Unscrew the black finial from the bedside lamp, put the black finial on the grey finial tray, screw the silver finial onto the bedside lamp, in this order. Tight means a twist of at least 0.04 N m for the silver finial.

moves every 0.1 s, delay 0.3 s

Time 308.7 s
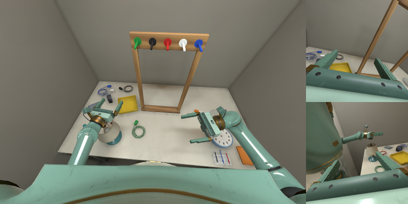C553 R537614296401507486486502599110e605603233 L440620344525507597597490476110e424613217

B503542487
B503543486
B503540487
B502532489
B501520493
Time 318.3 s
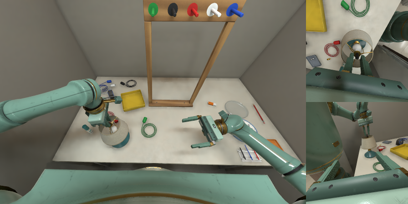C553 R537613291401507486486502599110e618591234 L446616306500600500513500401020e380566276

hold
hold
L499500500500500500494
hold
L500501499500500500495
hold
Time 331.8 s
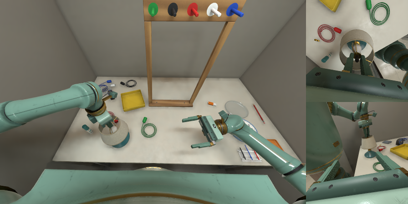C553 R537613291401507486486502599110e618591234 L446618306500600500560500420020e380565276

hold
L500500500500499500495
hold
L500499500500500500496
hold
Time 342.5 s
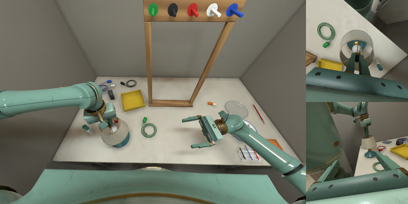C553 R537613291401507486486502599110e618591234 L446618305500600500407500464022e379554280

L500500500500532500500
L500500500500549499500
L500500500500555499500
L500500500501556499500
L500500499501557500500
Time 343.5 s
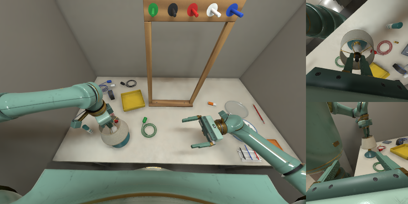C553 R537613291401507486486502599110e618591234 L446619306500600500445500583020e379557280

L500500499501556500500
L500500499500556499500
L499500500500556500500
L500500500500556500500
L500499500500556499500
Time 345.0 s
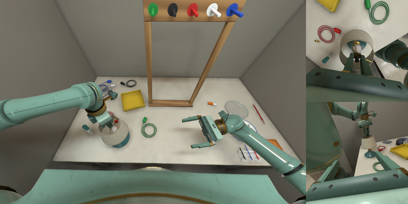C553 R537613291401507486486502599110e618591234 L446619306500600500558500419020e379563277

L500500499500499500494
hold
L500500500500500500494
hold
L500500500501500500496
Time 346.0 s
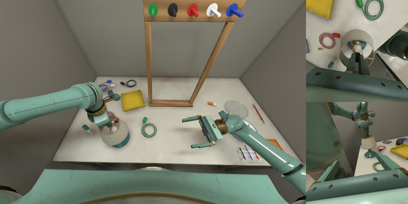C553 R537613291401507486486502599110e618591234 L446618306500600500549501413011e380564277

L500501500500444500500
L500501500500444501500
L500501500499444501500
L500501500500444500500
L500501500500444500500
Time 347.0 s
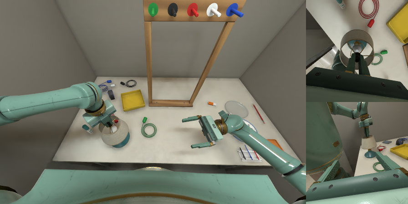C553 R537613291401507486486502599110e618591234 L446618306500600501562500578011e379560278

L501501500500444501500
L500501500500444500500
L500501500500444500500
L500501500500444500500
L500501500500444500500
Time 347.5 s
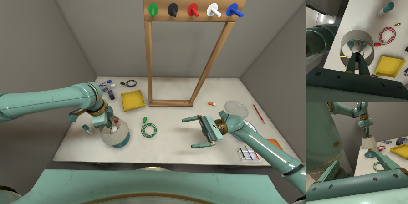C553 R537613291401507486486502599110e618591234 L446618306499600500464500593011e379557279

L500501500500444500500
L500501500500444501500
L500501501499444501500
L500501501499454500500
L500501500500476500500
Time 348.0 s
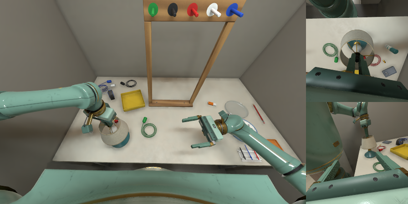C553 R537613291401507486486502599110e618591234 L446618305500600501401500516011e378555280

hold
hold
hold
L500500500500500500500
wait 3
L500500500500500500510
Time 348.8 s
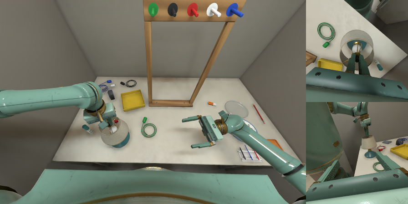C553 R537613291401507486486502599110e618591234 L446618305500600500407500464011e379553281

L500500500500500500509
hold
hold
L500500499500507500500
L500500500500528500500
L500500500501547499500
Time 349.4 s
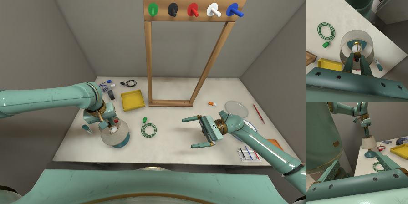C553 R537613291401507486486502599110e618591234 L446618305500600500407500464020e379554281

L500500500501555499500
L499500500500556500500
L500500500500556500500
L500500500500556500500
L500500499500556500500
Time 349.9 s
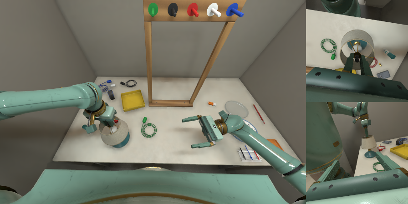C553 R537613291401507486486502599110e618591234 L446618305500600500402500521020e379555280

L500499500500556500500
L500499500500556499500
L500500500500556499500
L500500500500556500500
L500500499500556500500
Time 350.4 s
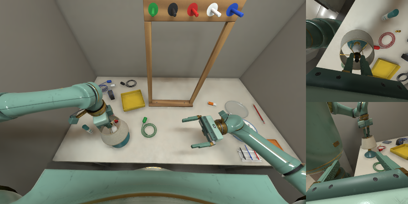C553 R537613291401507486486502599110e618591234 L446618306500600500469500595020e379557280

L500500499500556499500
L500499500501556499500
L500499500501556499500
L500500500500556500500
L500500500500556500500
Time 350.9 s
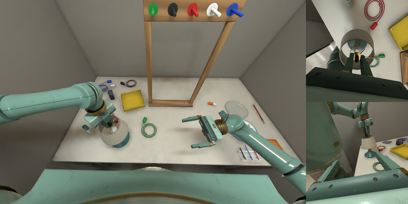C553 R537613291401507486486502599110e618591234 L446618305500600500566500575020e379559279

L500500500500556499500
L500500499500557499500
L500499499501556500500
L500499499501556500500
L500500500500549499500
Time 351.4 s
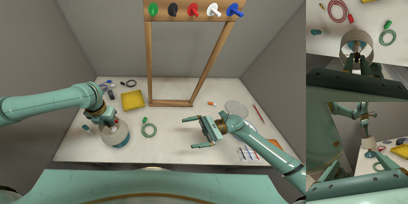C553 R537613291401507486486502599110e618591234 L446618306500600500598500481020e379561278

L500500500499528499500
L500500500500509500500
hold
L500500500500500500494
hold
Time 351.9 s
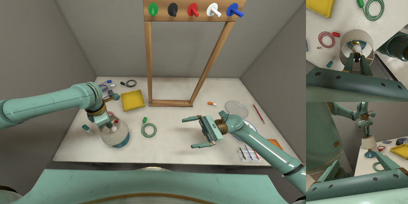C553 R537613291401507486486502599110e618591234 L446618305500600500549500413020e379563277

L500499500500500500495
hold
L500499500
L500499500500500500496
L500499500500493500500
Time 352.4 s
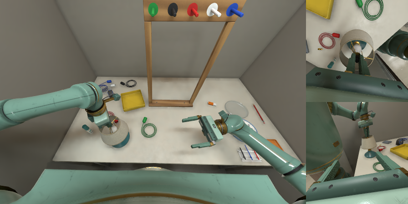C553 R537613291401507486486502599110e618591234 L446618306500600500548500412012e379563277

L500500500500472500500
L500500500500453500500
L500500500500445501500
L500500500500444501500
L500500499500444501500
L500500499500444500500e500499500
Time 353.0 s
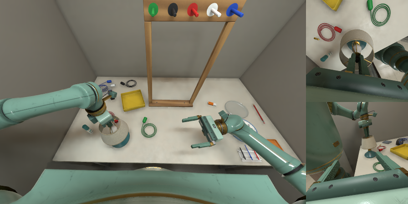C553 R537613291401507486486502599110e618591234 L446618306500600500577500436011e379562278

L500500499500444500500
L500500499500444501500
L500500499499444501500
L500500500499444500500
L501500500500444500500
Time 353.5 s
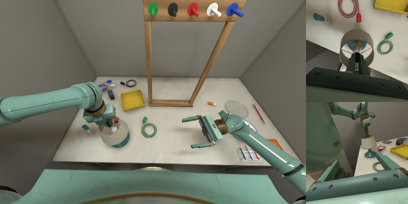C553 R537613291401507486486502599110e618591234 L446618306500600501594500533011e379560278

L501500500500444501500
L501500500500444501500
L500500500500444500500
L500500500500444500500
L501500500500444500500
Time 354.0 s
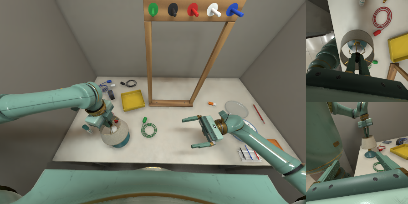C553 R537613291401507486486502599110e618591234 L446618306500600500519500598011e379558279

L501500500500444500500
L500500500500444500500
L500500500500444500500
L500500501500444501500
L500500501500444501500
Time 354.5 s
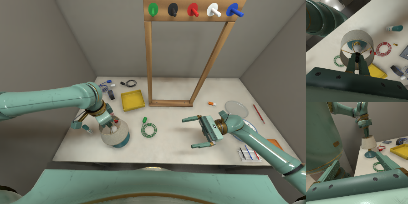C553 R537613291401507486486502599110e618591234 L446618305500600500425500566011e379555280

L500500501500451500500
L500500501500472500500
L500500500500490500500
hold
hold
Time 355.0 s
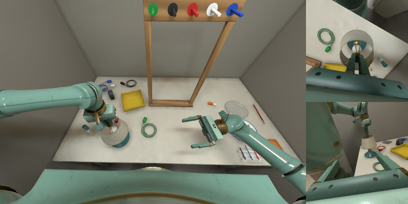C553 R537613291401507486486502599110e618591234 L446618306500600500404500473011e379553281

L500500501500501500510
L500500501500501500509
hold
L500500499
L500500499500507500500
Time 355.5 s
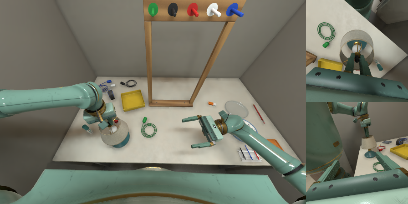C553 R537613291401507486486502599110e618591234 L446618306500600500407500464021e379553281

L500500499500527500500
L500500500500546500500
L500499500500555499500
L500499500500556499500
L499500499500556500500
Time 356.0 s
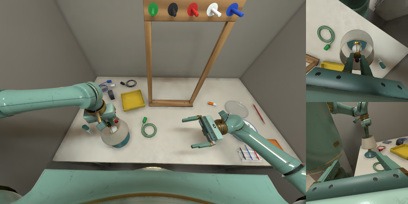C553 R537613291401507486486502599110e618591234 L446618306500600500402500481020e379554281

L500500500500556500500
L501499500500556499500
L500500500500557499500
L499500499501556500500
L500500499501556500500
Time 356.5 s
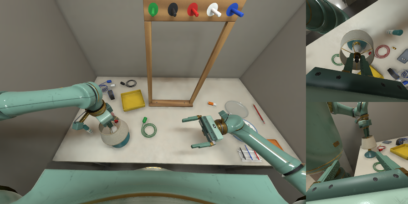C553 R537613291401507486486502599110e618591234 L446618306500600500433500574020e379555280

L500499500500556499500
L500499501500556499500
L500500500500556500500
L500500499500556500500
L500499499500556499500
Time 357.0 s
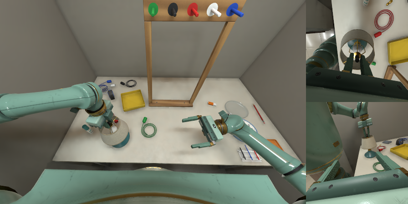C553 R537613291401507486486502599110e618591234 L446618306500600500531500595020e379558279

L500499500500556499500
L500500500501556500500
L500500500501556500500e501508497
L500500499500556499500
L500500499500556499500
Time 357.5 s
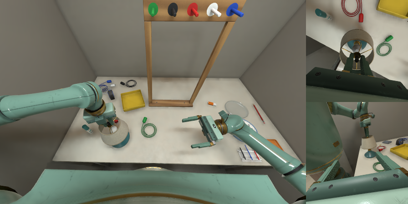C553 R537613291401507486486502599110e618591234 L446618306500600500598500522020e379560278

L500499500500556500500
L500499500500549500500
L500500500500528499500
hold
L500500500500501500500
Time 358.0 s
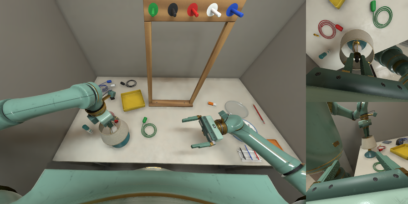C553 R537613291401507486486502599110e618591234 L446618306500600500568500427020e380563277

L500500500500500500494
hold
hold
L500499499500500500495
hold
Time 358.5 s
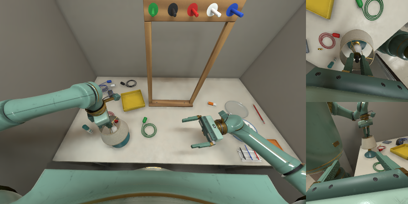C553 R537613291401507486486502599110e618591234 L446618306500600500548500412019e379564277

L500499500500500500496
hold
hold
L500499500500493500500
L500500500500472501500
L500500500500453501500
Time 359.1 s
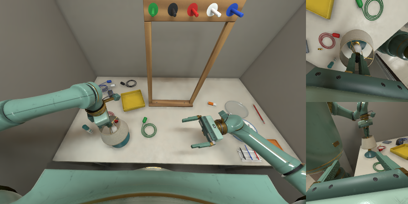C553 R537613291401507486486502599110e618591234 L446618306500600500548500412011e379564277

L500500500500446500500
L500500499500444500500
L500500499500444501500
L500500499500444501500
L500500499500444500500
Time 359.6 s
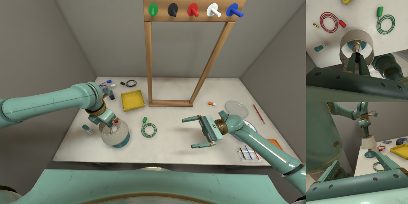C553 R537613291401507486486502599110e618591234 L446618306500600500592500462011e379562277

L500500499500444500500
L500500499499444500500
L500500500499444500500
L501500500500444501500
L501500500500444501500
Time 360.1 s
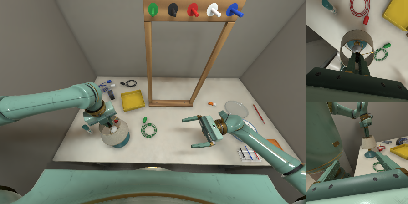C553 R537613291401507486486502599110e618591234 L446618306500600501580500561011e379559278

L501500500500444500500
L500501500500444500500
L500500500500444500500
L500500500499444500500
L500500500499444500500
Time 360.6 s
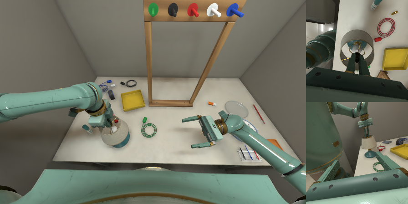C553 R537613291401507486486502599110e618591234 L446618306500600501488499599011e379557279

L500500500500444501500
L500500500500444501500
L500500501500444500500
L500500501500444500500
L500500501500451500500
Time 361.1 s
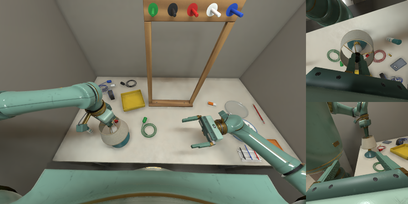C553 R537613291401507486486502599110e618591234 L446618305499600500408499540011e379555280

L500500501500471500500
hold
hold
L500501500500501500510
L500501500500501500509
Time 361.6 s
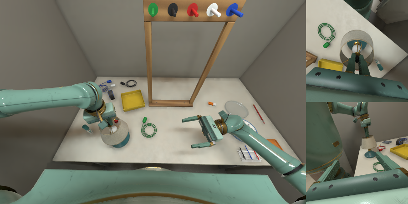C553 R537613291401507486486502599110e618591234 L446618306500600500407500464011e379553281

L500500500
L500499500500517500500
L500499500501539500500
L500500499500552500500
L500500499500556500500
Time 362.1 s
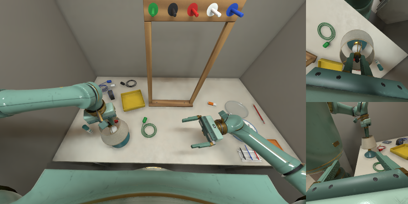C553 R537613291401507486486502599110e618591234 L446618306500600500406500467020e379553281

L500499500500556499500
L500499500500556499500
L500500500500556500500
L500500500501556500500
L500500500500556500500
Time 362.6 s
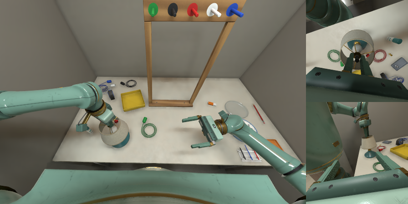C553 R537613291401507486486502599110e618591234 L446618306500600500419500559020e379555280

L500499500500556500500
L500499499500556499500e500508497
L500500499500556499500
L499500500500556500500
L500499500500556500500
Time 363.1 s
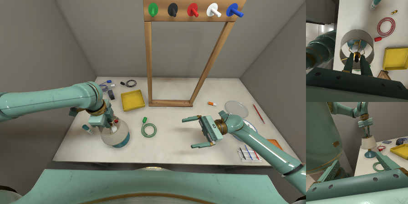C553 R537613291401507486486502599110e618591234 L446618306500600500510500599020e379557280

L500499500500556499500
L500500499500556499500
L500500500501556499500
L500500500501556499500
L500500500500556500500
